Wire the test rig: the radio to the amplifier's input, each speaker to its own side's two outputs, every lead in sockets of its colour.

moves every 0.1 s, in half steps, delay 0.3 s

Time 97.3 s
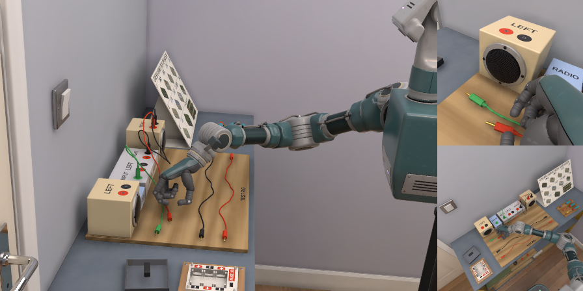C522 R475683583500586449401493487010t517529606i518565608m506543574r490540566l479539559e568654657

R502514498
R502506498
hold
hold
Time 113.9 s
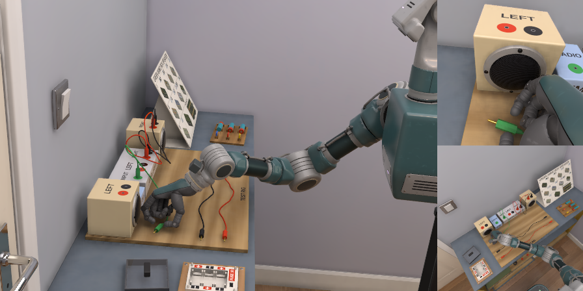C522 R469689568482587454407501537013t518527606i518567608m506544574r491540566l479539559e566671628

hold
hold
hold
hold
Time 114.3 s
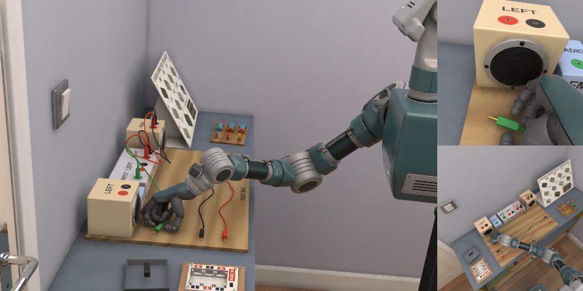C522 R468691568482587454407501537013t518527606i518567608m506544574r491540566l479539559e567672628

R500500500
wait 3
R502500500
R502504500
hold
Rt499500501
hold
hold
R508502495500500500500t499501500
R513502493t499503499i500497499m500500499r500500499
R517502490t500505499i501494498m500500497r500500497l500500498
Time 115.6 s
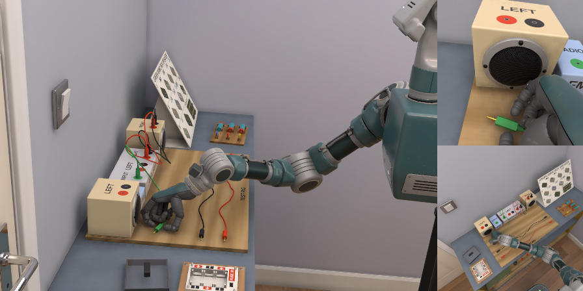C522 R468691568482587454407500537013t518527606i518567608m506544574r491540566l479539559e567672628

R517500490t500506498i501493497
R510500495m500500497r500500497l501500497
R502500498t500503499i500496499m500500497r500500497
R498500500i500498500m500500497l501500498
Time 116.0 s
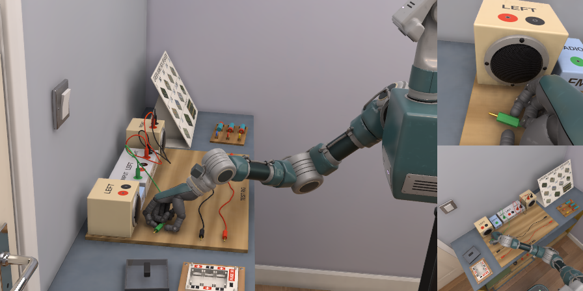C522 R470691567482587453407501537008t518531605i518564607m506544573r491540565l479539559e568673628

Rt500500501i500500501m500500497r499500497l500500498
Ri500500501m500500497l500500498
R500500498t500501501i500499501r500501498l500501498
Rl500501499
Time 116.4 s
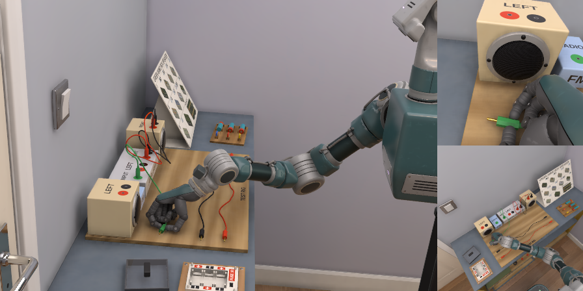C522 R471692567482587453407501537002t518535604i519559605m506544569r491540561l480539556e568673628

Rt500503500i500498500m500501499l500501499
Rt500505499i501496499m500501499r499501499l500501499
R500496498t500507497i501494498m500501499
R502492498t500509496i501492497m500500498r499501498l500501499
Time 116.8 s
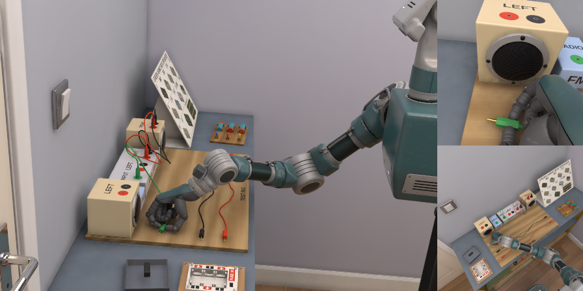C522 R471691567482587453407501537002t518535605i518559606m506544566r491540559l479540553e568673628

R502482498502496504500t500508496i501493497m500500498l500501499
R506472497505492506500t500504498i500497498r500501498l500500499
R506464499511484511500i500497499r500501499l500500499
R508462501515478515500e491480531
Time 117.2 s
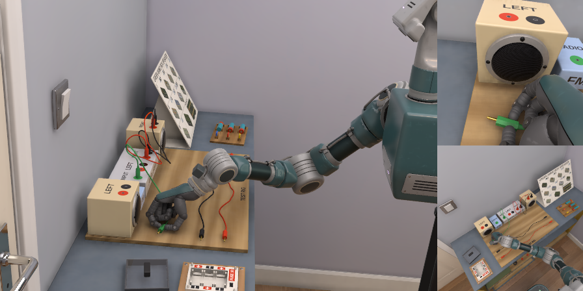C522 R471691567482587454407501537001t518536606i518558607m506545565r490541558l478541552e568673628

R508460503518474517500r500501499
R510460503518472517500
R510462503518470519500
R509464505520470518500
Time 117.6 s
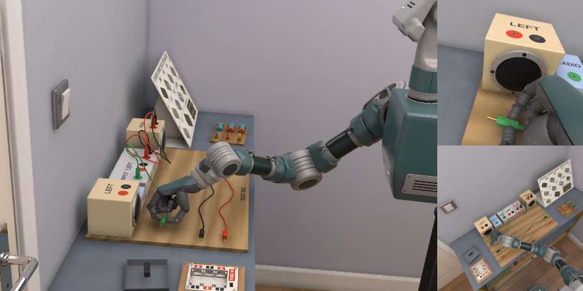C522 R471685568480588457404492528001t518536606i518558607m506545563r490542556l478542551e567671632

R507464509520470518500
R505464512520470518500
R505466516518472518500
R505468516518472518500i501495498
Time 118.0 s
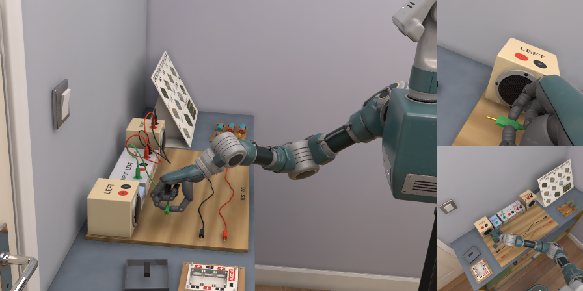C522 R473677569476591465403477506001t518536606i518558607m506545563r490543556l478542551e566666639

R502468518518470518500
R500468518520470518500
R496470520520470518500
R496472520520470518500
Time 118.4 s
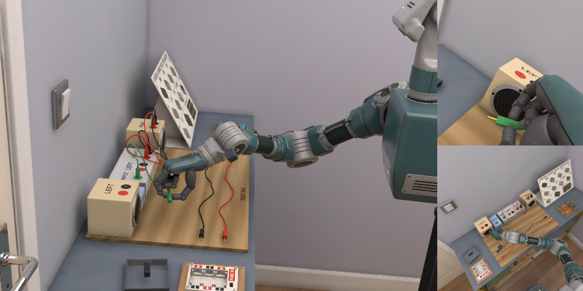C522 R473670573470591472408465483001t518536606i518558607m506545563r490543556l478542551e566661647

R492476523518472518500
R490476523518472518500
R488478523518470517500
R484480524520470516500
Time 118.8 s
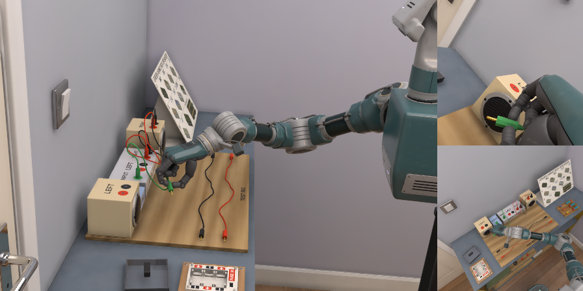C522 R472664577463590477420457458001t518535606i519558607m506545563r490543556l478542551e566653655

R482482524520470518500
R480484522520470518500
R478488522520470518500
R476490520520470518500
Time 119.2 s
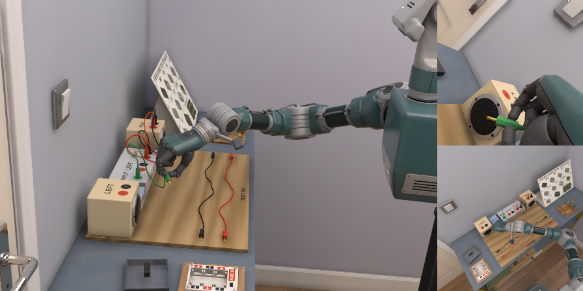C522 R469659583456588481436454438001t518535606i519558607m506545563r490543556l478542551e566645661

R474492518518470518500
R473494516518470518500
R471498515520470520500
R469502515520470520500
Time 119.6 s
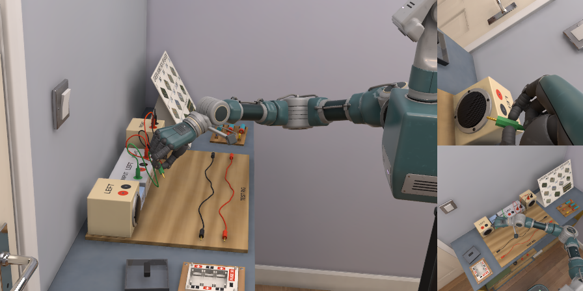C522 R464656588448584482457457421001t518535606i519558607m506545563r490543556l478542551e564639663

R469506511520470520500
R469508511520470518500
R469510509520470518500
R471514509520470520500
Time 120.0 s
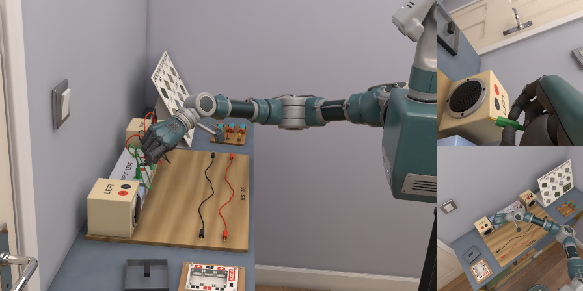C522 R457656592441578481480463409001t518535606i519558607m506545563r490543556l478542551e560639659

R472518506520470520500
R474522504520472520500
R478524502520472518500
R482530502520472518500
